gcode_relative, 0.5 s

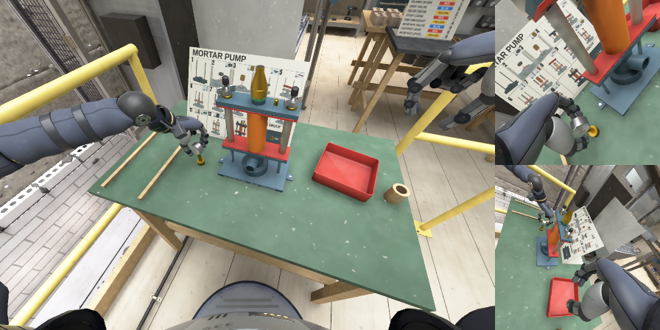R 377 -292 1088, -1 0 -100, 83 56 -1, 31, tips 15 24 124, 24 70 126, 7 70 125, -10 41 66, -21 39 59. L 552 164 838, 1 0 -100, -82 58 -1, 34, tips 15 -22 124, 24 -71 125, 7 -71 125, -10 -40 66, -21 -39 60. Base. Camera 127 0 1262, 64 0 -77, 0 -100 0

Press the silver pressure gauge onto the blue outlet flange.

T1 G91 G1 X0.0 Y0.0 Z0.0 A0.0 B0.0 C0.0 S31.7
T2 G91 G1 X0.0 Y0.0 Z0.0 A0.0 B0.0 C0.0 S15.1
T2 M100 (thumb) -0.4 -6.8 0.0
T2 M100 (index) 0.0 8.6 0.1
T2 M100 (middle) 0.0 8.1 0.1
